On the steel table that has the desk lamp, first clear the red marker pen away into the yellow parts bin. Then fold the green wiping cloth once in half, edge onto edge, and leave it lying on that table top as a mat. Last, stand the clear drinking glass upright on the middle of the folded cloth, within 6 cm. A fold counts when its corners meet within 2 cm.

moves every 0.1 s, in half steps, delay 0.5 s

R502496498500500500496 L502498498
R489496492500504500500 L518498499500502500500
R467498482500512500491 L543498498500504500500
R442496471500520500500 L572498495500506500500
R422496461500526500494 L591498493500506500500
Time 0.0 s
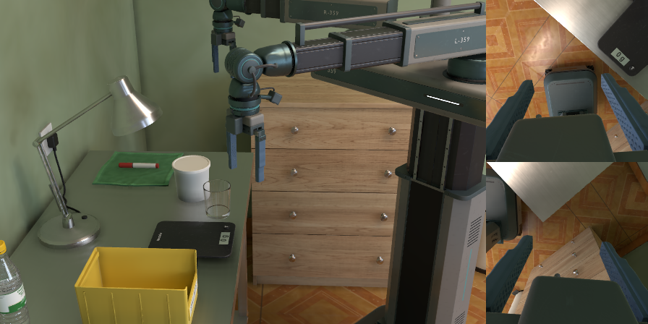C525 R480646739500600501434499575080e502583725 L499646547500600500434500575080e522583558

R412496457500528500500 L603498493500508500500
R409496455500530500494 L605498493500508500500
R411496455500530502500 L605498493500508500500
R411496455500530502494 L603498493500508500500
R411496455500530502500 L591498493500508500500
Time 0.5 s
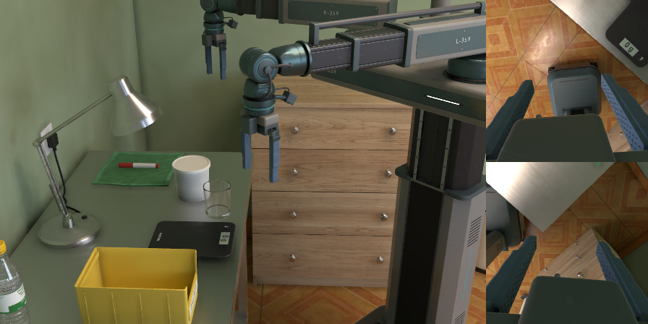C525 R471646734500600501442500582065e496583723 L509646546500600500436500577080e529583558

R409496455500530500494 L572498495500506500500
R409498455498530500500 L543498498500504500500
R410498457498530500494 L518498499
R410498457500530502500
R411496455500530502497
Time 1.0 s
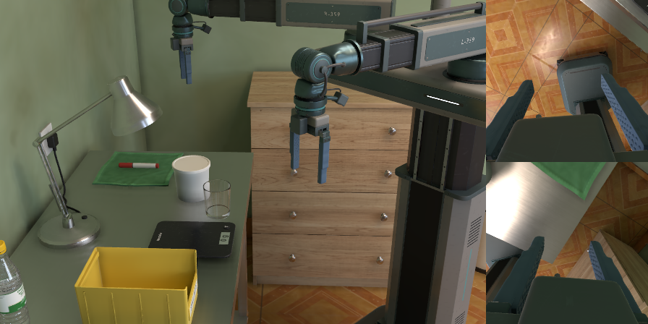C525 R446646722500600501466499594053e473583715 L536646545500600500442499581080e555583558

R422496459500526500500
R440496471500520500500
R466496484500512500500
R489496492
hold
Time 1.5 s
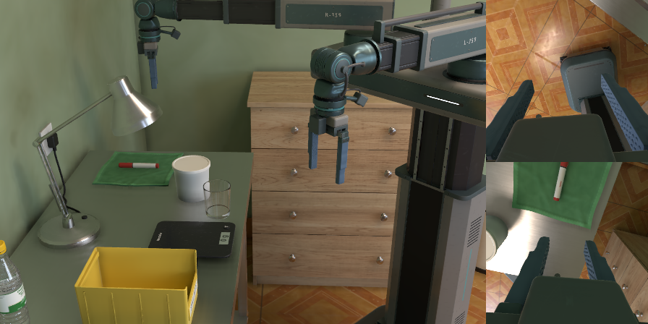C525 R421646710500600500493500600038e449583706 L543646544499600500444499583080e564583558

R504496501500500502500
L504498499
hold
hold
hold
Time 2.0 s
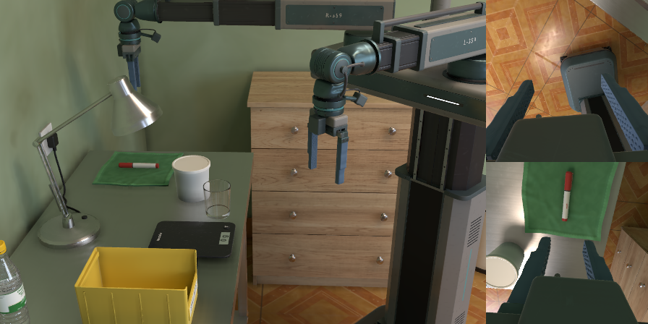C525 R410646705501600500506500600038e435583700 L543646544500600500444500583080e564583559

L506498501
hold
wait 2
R502498498
R504504499e500506500 L504504499e498506500
R504512499e500516500 L504514499e500516500
